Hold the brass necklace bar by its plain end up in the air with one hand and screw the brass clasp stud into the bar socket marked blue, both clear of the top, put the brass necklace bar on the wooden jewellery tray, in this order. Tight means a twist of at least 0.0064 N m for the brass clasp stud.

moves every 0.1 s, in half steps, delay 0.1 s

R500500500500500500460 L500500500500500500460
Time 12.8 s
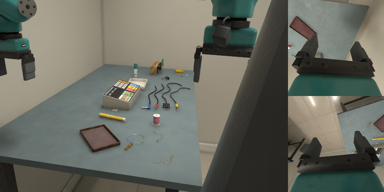C521 R542535367500600501404500527094 L404552417499600500404499528094

R500502502501504504460 L504500501500500500460
R501506506504512509460 L512502500500500500460
R503514514506524521460 L529504501500500500460
R504520522508534533460 L545506502500498500468
R508528531507540539500 L564510504
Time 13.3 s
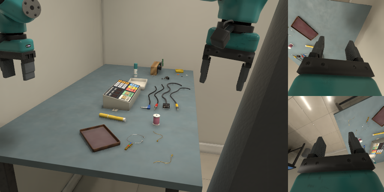C521 R542538370485599506411484543057 L410553417499600500404499527052

R509532537506544542500 L580514505
R512538543502542544500 L599518508
R515540546501542547500 L611520508
R515542546497540547500 L615522507500498498500
R513542546493538548500 L617524507
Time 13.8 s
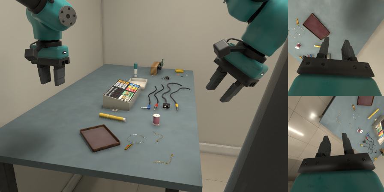C521 R545549382450584520449453572035 L437558419499600500404499526038

R513542548491536549500 L620528508
R513542550489534551500 L622530508
R513540546487530551500 L617534507500498500500
R511540547483528552500 L615538507
R511540549482526554500 L616542509
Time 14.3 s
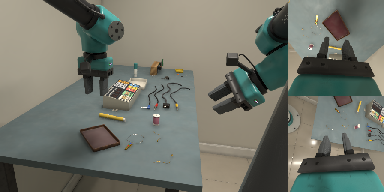C521 R549560395424557530498451587035 L470567421499600499403499525038

R509540549482522554500 L611546508
R507538548480518555500 L609554506502498498500
R503536546476516555500 L607560506
R497528539476512555500 L597568508
R492518534478508555500 L591578507
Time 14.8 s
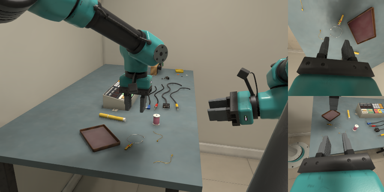C521 R550570408409520536533480592035 L500583424500600500403500524038

R488510525482504546500 L574584506500498500500
R488504512486502533500 L558586503
R493498503491502518500 L535576502
R496500503 L519562503
R498502500500500502500 L509548502
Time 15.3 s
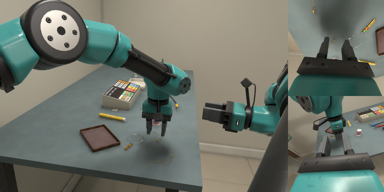C521 R548571412407500538538500593035 L514604424499600500403499523038

L502530502
L500514500
R500498500 L500506500
hold
hold
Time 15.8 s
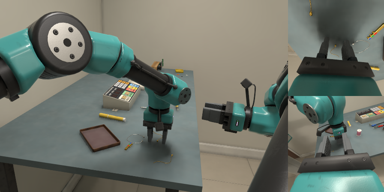C521 R548571412407500538538500593035 L514608425500600500403500523038

L500500500500500500481
L498502500
L498506498
L497510496
L498510498
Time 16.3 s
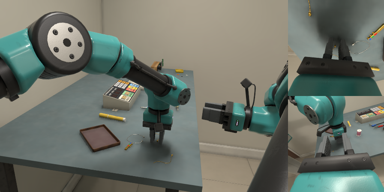C521 R548571412407500538538500593035 L514610424500600500403500523019

L498510500500498498500
L500508500
L500506500502500500500
L500506500
L500504500
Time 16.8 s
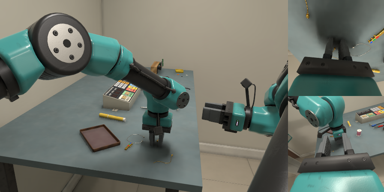C521 R548571412407500537537500593035 L514612424500600501403500523019

L500506500
L500506500
L500500500
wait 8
L500500500500500500481
hold
hold
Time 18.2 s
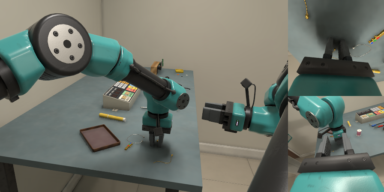C521 R548571412407500537537500593035 L514612424500600501403500523013

hold
hold
hold
hold
hold
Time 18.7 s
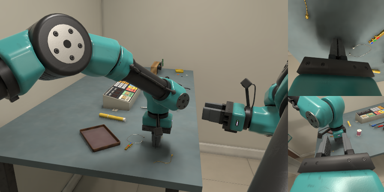C521 R548571412407500537537500593035 L514612424500600501403500523001

L500498500
L500490500500502500500
L500480500500510500500
L498460500500536500500
L498444500500562500500
L496432503500578502500
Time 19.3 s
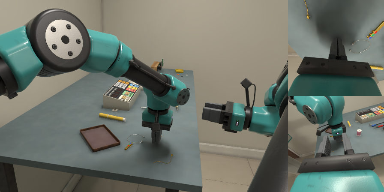C521 R548571412407500537537500593035 L513605424501600500409500541001

R496500501 L494428503500584502500
R479500508 L491426504500584500500
R459500518 L487426507500584500500
R434500529 L483426509500586500500
R415500534 L479430510500586502500
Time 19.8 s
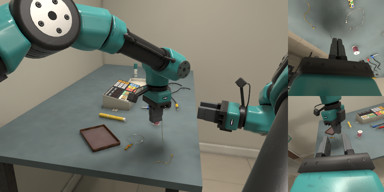C521 R541571414407500538538500593035 L511585426500600500466500594001

R405500538 L474436513502586502500
R409500537 L476448513500582500500
R424500530 L487464508500560500500
R447500522498500500500 L502486502500536500500
R476500511 L506496499500516500500
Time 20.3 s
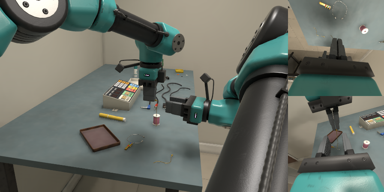C521 R518571423407500537537500593035 L506572428500600500533500594001

R491500504 L502500500500504500500
hold
hold
R502500500
hold
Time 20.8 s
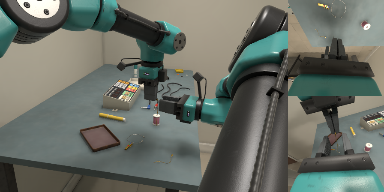C521 R516571424407500537537501593035 L507571428500600500537500593001

hold
hold
hold
hold
hold
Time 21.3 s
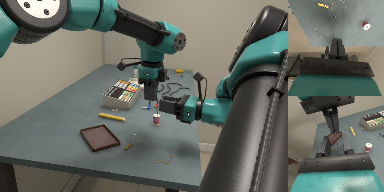C521 R516571424407500537537501593035 L507571428500600500537500593001

hold
hold
hold
hold
hold
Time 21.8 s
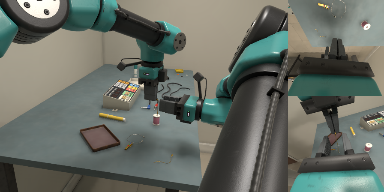C521 R516571424407500537537501593035 L507571428500600500537500593001

hold
hold
hold
hold
hold
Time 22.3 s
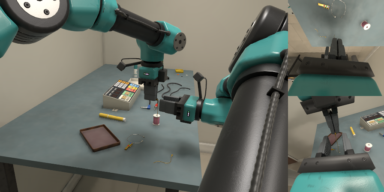C521 R516571424407500537537501593035 L507571428500600500537500593001

R498498500500500500480
R496494501
R493492503
R489494506
R487494507
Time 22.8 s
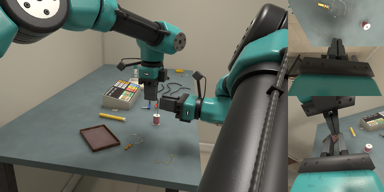C521 R515569425407500537537501593015 L507571428500600500537500593001

R485496505
R489498504
R493500503
R496500501
hold
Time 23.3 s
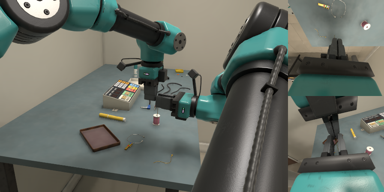C521 R512569426407500537537501593015 L507571428500600500537500593001

hold
R500500500500500500486
hold
hold
hold
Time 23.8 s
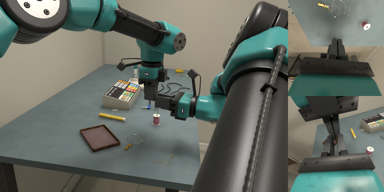C521 R512569426407500537537501593015 L507571428500600500537500593001

hold
hold
R500500500
hold
hold
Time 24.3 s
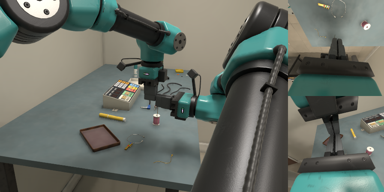C521 R512569426407500537537501593004 L507571428500600500537500593001

hold
hold
L500500502500500500515
hold
L500500500
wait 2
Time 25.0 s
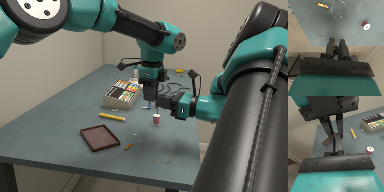C521 R512569426407500537537501593004 L507571428500600500537500593016

R502500500
R506500499 L494502499500504500500
R508500499 L480504502500508500500
R507500497 L464516494500528500500
R507500497 L449532479500560500500
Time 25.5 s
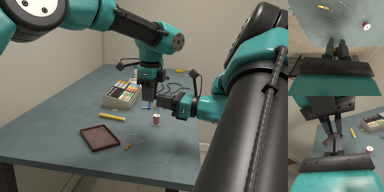C521 R513569426407500537537501593004 L504572428500600500542500591016

R506500499 L444550464500582500500
R504500499 L450564461502590500500
L458574461502592500500
L467578465500592502500
R500500500 L477584474500592502500
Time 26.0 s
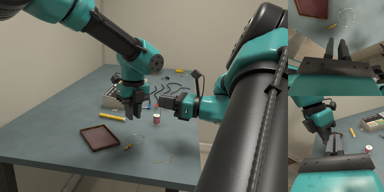C521 R515569425407500537537501593004 L491589418500600500595500532016

L484586481500592500500
L490572490500578500500
L497548494500556500500
L500528498500532500500
hold
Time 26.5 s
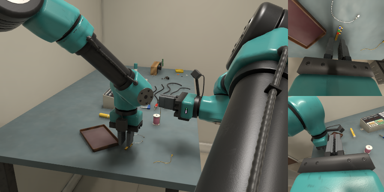C521 R515569425407500537537501593004 L488607414500600500593500463016

hold
L500498500500500500500
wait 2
L498502498
L497502494
L495506493
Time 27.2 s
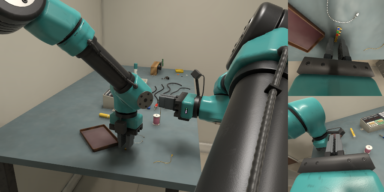C521 R515569425407500537537501593004 L487608414500600500592500461016

L494508491
L497512493
L499512496
L498512498
L498510500
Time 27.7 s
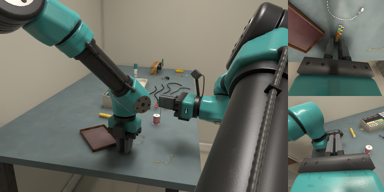C521 R515569425407500537537501593004 L487611412500600500592500461016

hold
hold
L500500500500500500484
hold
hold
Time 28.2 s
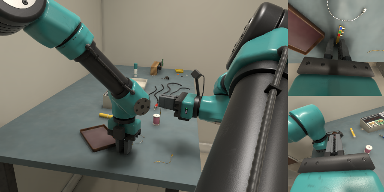C521 R515569425407500537537501593004 L486612412500600500592500461010

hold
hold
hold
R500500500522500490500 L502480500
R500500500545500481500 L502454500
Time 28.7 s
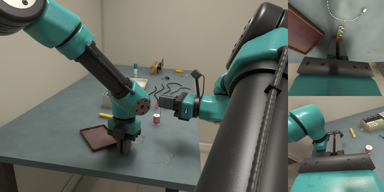C521 R515569425407500537537493593004 L487610412500600500592500461006

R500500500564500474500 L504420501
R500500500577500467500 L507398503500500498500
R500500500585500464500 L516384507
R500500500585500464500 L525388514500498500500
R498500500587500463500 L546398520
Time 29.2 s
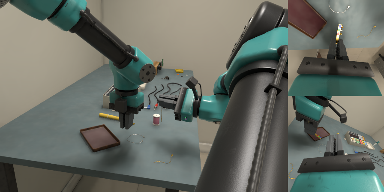C521 R515569425407500538524424561004 L490583414501600500592500461006

R496500501585500466500 L561418521
R496500503585498466500 L559452513
R494500503587500463500 L549480503500498500500
R493500503585500464500 L526498499
R494500503581500467500 L508500499
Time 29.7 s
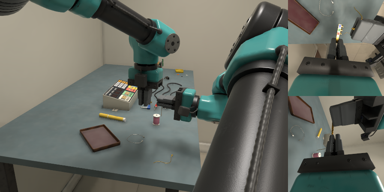C521 R513569426407500537493402484004 L503571417500600500593500463006

R494500503570500471500 L500502500
R496500501553500478500
R498500500528500489500
R500500500509500496500
hold
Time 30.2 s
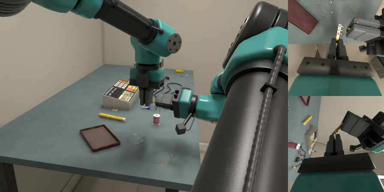C521 R512569426407500537478419446004 L503571417500600500593500463006

hold
hold
hold
hold
hold
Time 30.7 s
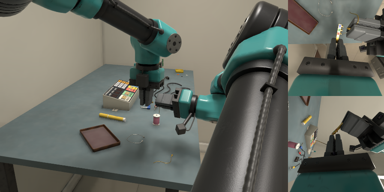C521 R512569426407500537478419446004 L503571417500600500593500463006

hold
hold
hold
hold
hold
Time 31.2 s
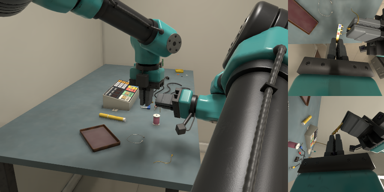C521 R512569426407500537478419446004 L503571417500600500593500463006

hold
hold
hold
hold
hold
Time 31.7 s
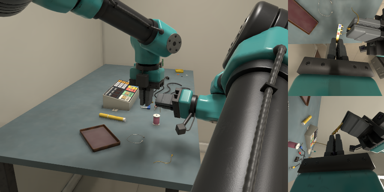C521 R512569426407500537478419446004 L503571417500600500593500463006

hold
hold
hold
hold
hold
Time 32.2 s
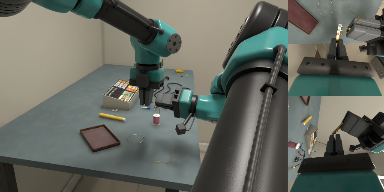C521 R512569426407500537478419446004 L503571417500600500593500463006

hold
hold
hold
hold
hold
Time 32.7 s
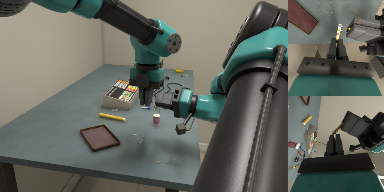C521 R512569426407500537478419446004 L503571417500600500593500463006

hold
hold
hold
L482502501
L462508501
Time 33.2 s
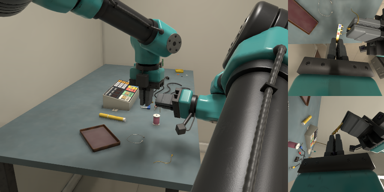C521 R512569426407500537478419446004 L502571417500600500593500462006

L444532492
L439560481
L450584481
L466594484
L480604490
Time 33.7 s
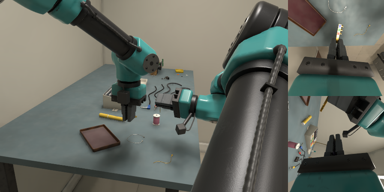C521 R512569426407500537478419446004 L488589413500600500593500462006

L489598494
L495578497
L498550498
L500526500
hold
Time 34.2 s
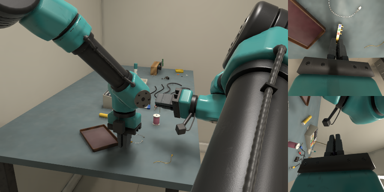C521 R512569426407500537478419446004 L487607412500600500593500462006

hold
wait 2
L500502500500500500508
L498508500
L498512500
L500512500
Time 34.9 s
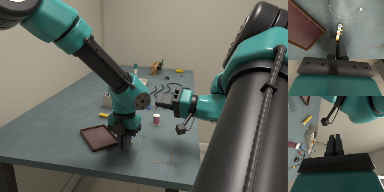C521 R512569426407500537478419446004 L486609412500600500593500462006

L500510500
L500510500
L500510500
L500510500
L500508500
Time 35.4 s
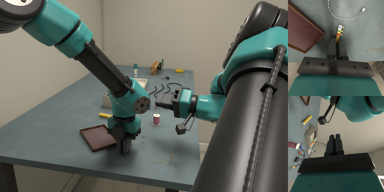C521 R512569426407500537478419446004 L487611412500600500593500462007

L500506500
L500504500
L500502500500498500500
hold
hold
